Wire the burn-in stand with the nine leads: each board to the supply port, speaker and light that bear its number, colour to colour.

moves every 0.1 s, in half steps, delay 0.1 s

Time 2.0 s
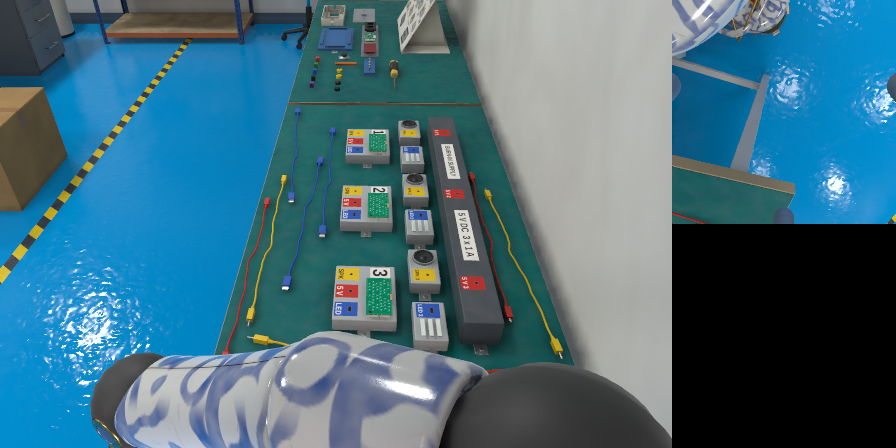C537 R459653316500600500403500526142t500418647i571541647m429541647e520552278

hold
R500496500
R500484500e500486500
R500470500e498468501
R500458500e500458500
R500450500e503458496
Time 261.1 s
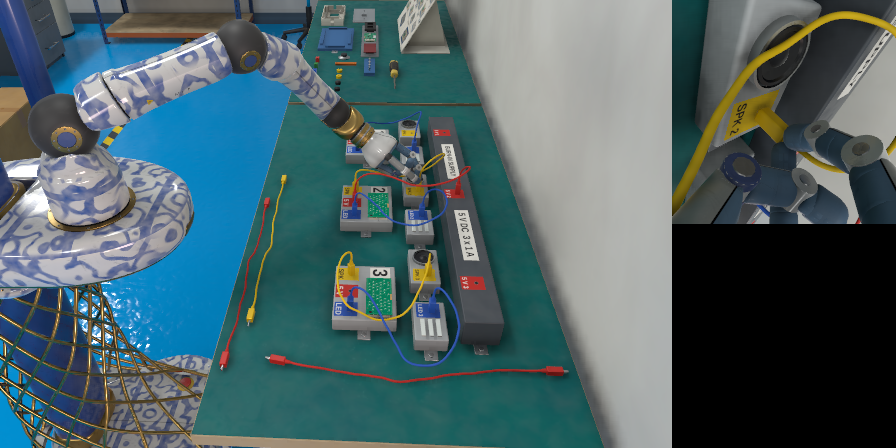C537 R545676530577558475556419483014t500528602i507504645m493504645e454586501

R496530502t500500499
R496538502
R498538501
Rt500500501
Rt500500502
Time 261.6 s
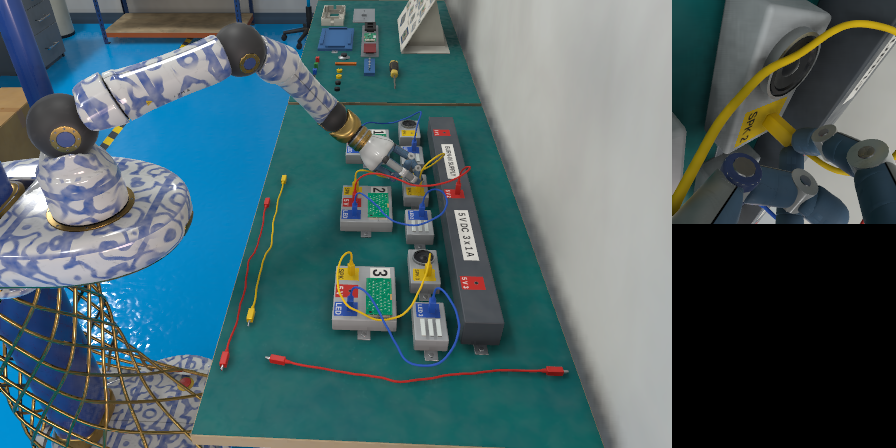C537 R543678530578557475554418483021t500528601i507512646m492512646e454588503

hold
R504528498
R507516497
R510506498
R508500498
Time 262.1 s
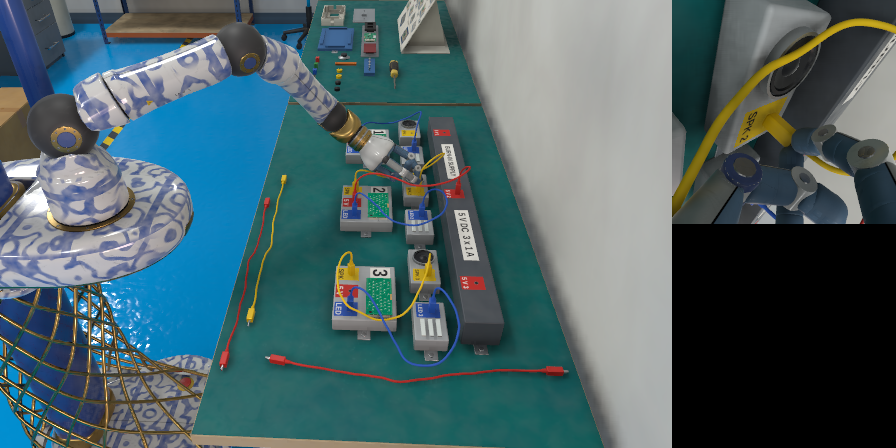C537 R544678530578557475555418483019t500528603i507509646m492509646e454588503

R505498497
R502500499t500500499
Ri486495492m514495492
hold
Rt500500501
Ri503502499m498502499
Ri510505499m490506499
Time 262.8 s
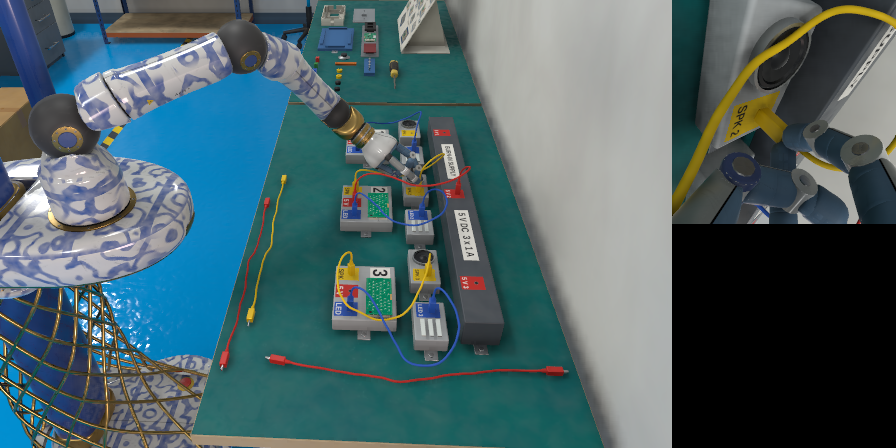C537 R545676530577559475556419483013t500529602i507504645m493503645e454586502

Ri510505499
Ri510505499m490505499
Rt500500499i509505501m491505501
Rt500500498i504503502m495503502
Rt500500499i501502503m498501503
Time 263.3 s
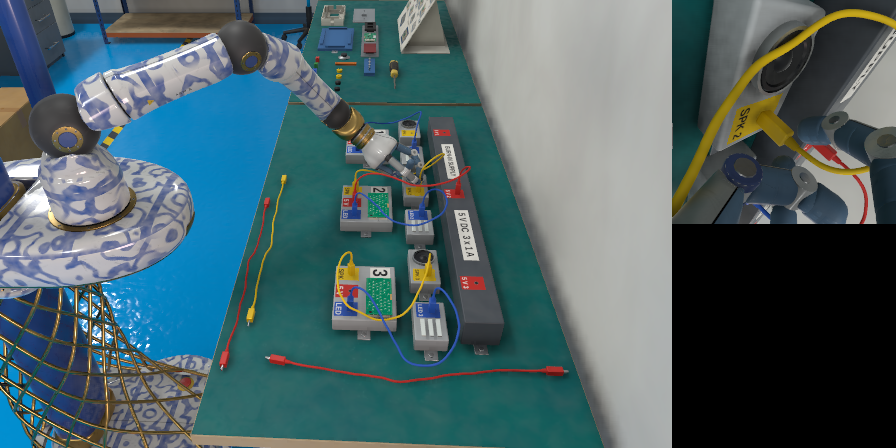C537 R545677530577559475556419482033t500529602i520511644m480511644e454586502

hold
Rt500500501i499500501
hold
hold
R490490502m501500500
R479478508
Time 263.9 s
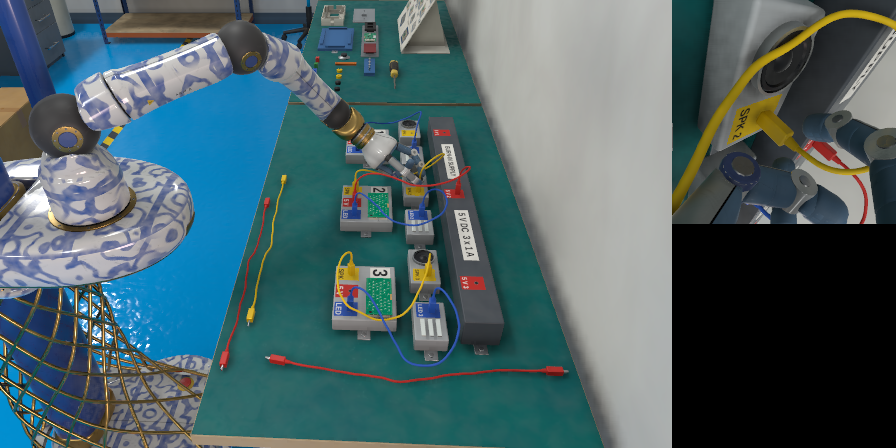C537 R544676530577559475556419483034t500529602i520512646m480511646e454585502

R462460513
R448440516e479438497
R447414514e473422489
R459394506e466416480
R477386493511508504500e469416466
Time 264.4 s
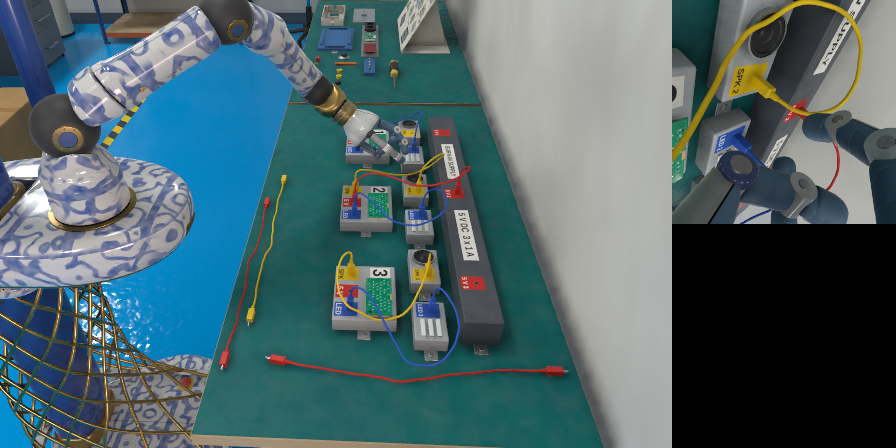C537 R532657534577559476556419483033t500529602i520512646m480511646e447567499

R491388480521516508500e472422449
R499408452532524511500
R502432424540530514500
R503454408543536515500
R503470403543538515500
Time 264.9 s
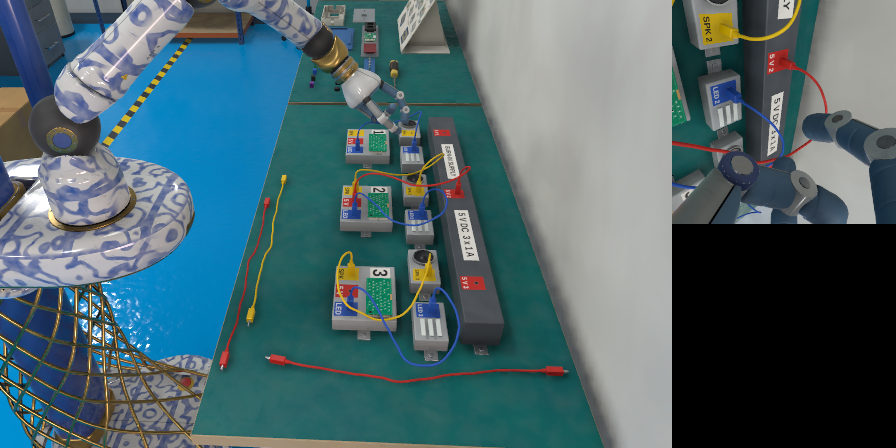C537 R530636519565573480555436447033t500529602i520512646m480511646e441549482

R503482408540542514500
R502488411540544514500
R502492411539546512500
R500496411536548512500e499496436
R502498415534550511500
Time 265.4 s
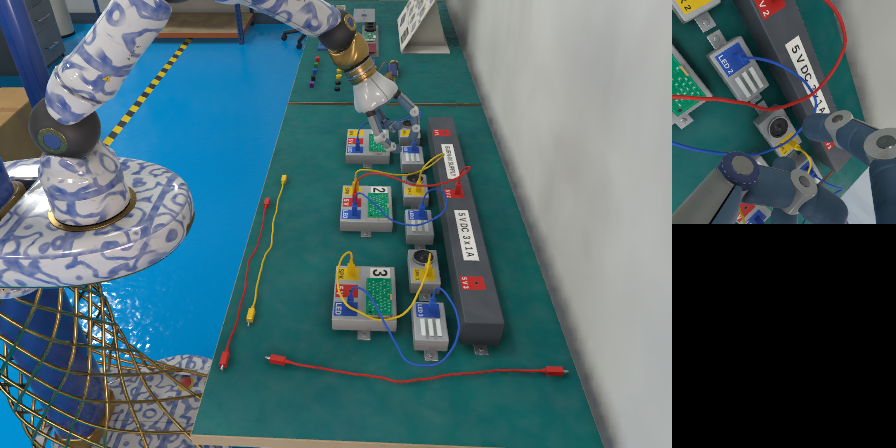C537 R531633497550585485534465413033t500529602i520512646m480511646e439544467

R503502417533552509500
R501502418532552507500
R498502417532554502500
R499502419530554499500
R498504417528554498500
